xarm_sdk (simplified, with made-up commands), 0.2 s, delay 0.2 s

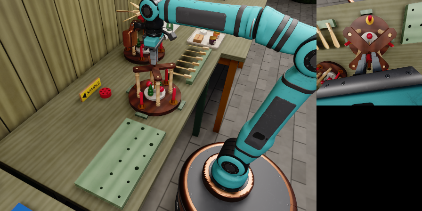R 501 75 215, 0 0 -100, -39 92 0, 15. Camera -76 694 742, 49 -54 -68, -75 -67 0
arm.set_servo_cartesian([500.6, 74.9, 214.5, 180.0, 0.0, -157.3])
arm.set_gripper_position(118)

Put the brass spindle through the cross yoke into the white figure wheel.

arm.set_servo_cartesian([500.1, 75.3, 214.4, 180.0, 0.0, -157.3])
arm.set_gripper_position(195)
